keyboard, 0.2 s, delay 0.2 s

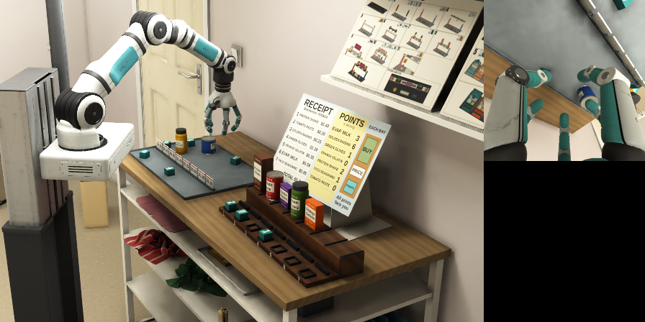R -79 847 2546, -6 99 9, -30 -10 95, 76, tips 0 -46 146, 44 -14 147, 27 37 146, -27 38 146, -44 -14 147. Base. Camera 1003, 0 36 93, 100 0 0

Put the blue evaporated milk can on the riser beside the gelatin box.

> a16 f15 w37
